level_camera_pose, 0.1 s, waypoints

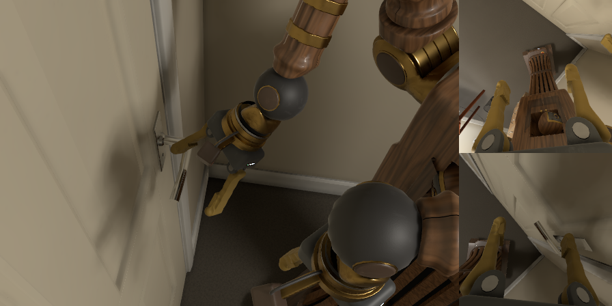R -27 728 376, -54 82 -18, -49 -13 86, 100. L 126 588 152, 0 100 0, -60 0 80, 100. Camera 1827, 3 87 50, 100 -3 0
R493682344446582482451487586100 L532647288500600500440500580100

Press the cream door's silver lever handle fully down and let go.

R493692344424564506460446574100 L531647288500600500440500580100
